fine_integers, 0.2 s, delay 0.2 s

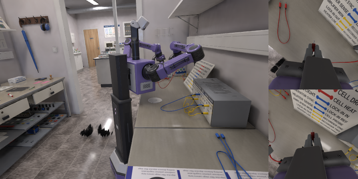R 482 -63 239, 43 8 -90, 18 -98 0, 11. L 426 129 223, 43 0 -90, 1 -100 0, 11. Base. Camera -504 -1108 486, 40 86 -31, 90 -44 -6
48214,-6284,23891,-30099,-2744,-6902,1120,42649,12942,22268,-30634,-101,-6884,1149,0,0,0

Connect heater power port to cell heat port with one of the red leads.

42892,-12844,22385,-30667,-144,-6899,5,42666,12962,22236,-30606,-116,-6882,50,2,0,5
